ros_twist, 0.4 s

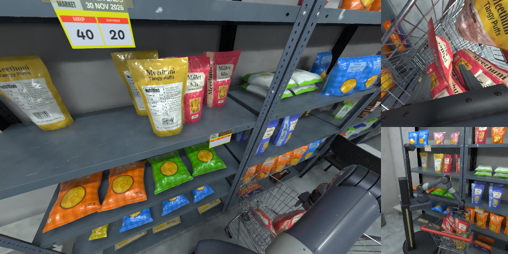R 444 -384 791, -1 0 -100, -88 -48 1, 60. Base. Head 13 38. Camera 25 172 1616, 77 18 -61, 23 -97 0

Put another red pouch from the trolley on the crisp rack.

twist: {linear: {x: 0.004, y: -0.005, z: -0.145}, angular: {x: 0.00, y: 0.00, z: 0.00}}
gripper: {position: 0.060}
cmd_vel: {linear: {x: 0.000, y: 0.000}, angular: {z: 0.000}}
head: {pan: 0.00, tilt: 0.00}
